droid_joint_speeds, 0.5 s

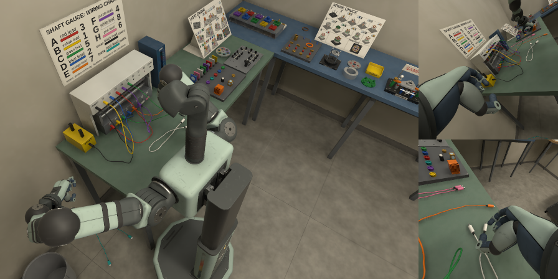R joints 134 -9 -11 119 18 -20 150, 424 -363 993, 48 -23 -85, -77 -56 -29, 14, tips 14 21 90, 14 58 92, 6 37 62, -8 34 55. L joints 170 44 -38 118 -38 -36 -70, 393 302 1102, 5 -41 -91, -67 66 -34, 14, tips 14 -21 90, 14 -58 91, 6 -37 62, -8 -34 55. Torso joints 807. Base. Camera -255 452 2106, 31 -54 -79, -81 -59 8

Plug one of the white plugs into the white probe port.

[0.00, 0.00, 0.00, 0.00, 0.00, 0.00, 0.00, 0.82, 0.000, 0.000, 0.000, 0.000, 0.000, 0.000, 0.000, 0.000, 0.000, 0.000, 0.000, 0.000, 0.00, 0.00, 0.00, 0.00, 0.00, 0.00, 0.00, 0.83, 0.000, 0.000, 0.000, 0.000, 0.000, 0.000, 0.000, 0.000, 0.000, 0.000, 0.000, 0.000, 0.000, 0.003, -0.019, 0.192]
